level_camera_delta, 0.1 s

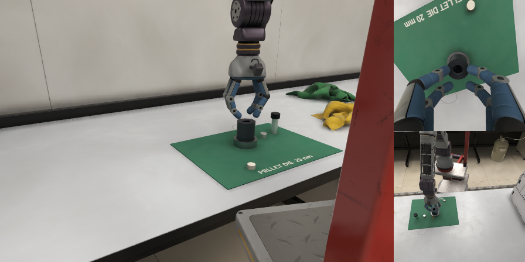R 130 203 721, 0 100 1, -99 0 -17, 31, tips 18 -25 147, 18 22 146, -18 21 147, -18 -21 147. Base. Camera 298, 0 34 94, 100 0 0

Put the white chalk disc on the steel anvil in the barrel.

R498498463500500500501t500501500i500501500m500502500r500498500 B500500500
